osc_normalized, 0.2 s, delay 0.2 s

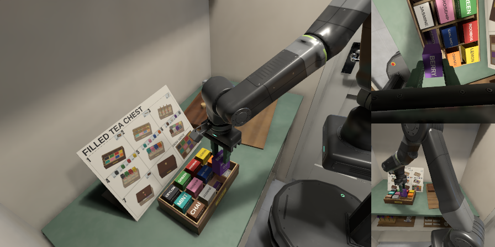R 489 352 171, -1 0 -100, 94 -35 0, 33. Base. Camera 348 755 667, 41 -65 -64, -89 -45 -11

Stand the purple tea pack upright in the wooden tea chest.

[0.001, 0.012, -0.011, 0.002, 0.002, 0.022, 0.58, 0.000, 0.000, 0.000]
